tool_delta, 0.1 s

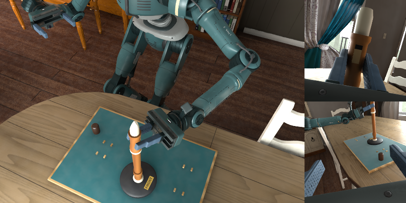R -350 595 816, 70 7 -71, -71 -7 -70, 110. L -36 569 318, -77 -28 -57, -59 1 81, 25. Base. Camera 846, 1 79 62, 100 -1 0

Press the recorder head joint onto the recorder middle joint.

R500500500 L478500495500495500475 B500500500
